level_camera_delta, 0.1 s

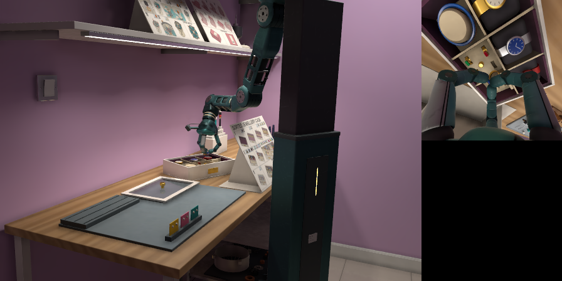R -11 390 1873, -2 100 2, 33 -1 94, 8, tips 0 -15 137, 5 3 132, -14 8 136. Base. Camera 489, 0 17 98, 100 -2 0

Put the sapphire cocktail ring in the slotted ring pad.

R500532505498501498492t500506496i500500500m508495494 B500500500
